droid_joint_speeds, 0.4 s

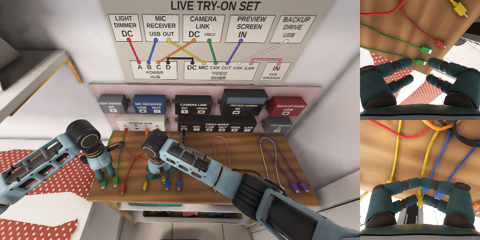R joints 37 -5 -64 75 32 -97 134, 391 77 39, -2 -1 -100, 32 -95 0, 0, tips 19 -5 109, 19 7 109, -19 11 108, -19 -12 108. L joints 17 56 -33 117 54 -96 69, 386 280 94, -2 3 -100, -89 -46 0, 24, tips 19 20 109, 19 -20 109, -19 -20 109, -19 20 109. Torso joints 833. Base. Head 0 49. Camera 132 2 670, 66 0 -75, 0 -100 0

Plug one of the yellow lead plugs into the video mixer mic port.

[0.20, 0.21, -0.12, 0.14, 0.28, -0.01, -1.09, 1.00, 0.000, 0.000, 0.000, 0.000, 0.000, 0.000, 0.000, 0.000, 0.000, 0.000, 0.000, 0.000, 0.00, 0.00, 0.00, 0.00, 0.00, 0.01, 0.00, 0.78, 0.000, 0.000, 0.000, 0.000, 0.000, 0.000, 0.000, 0.000, 0.000, 0.000, 0.000, 0.000, 0.003, 0.000, 0.000, 0.000, 0.00, 0.00]
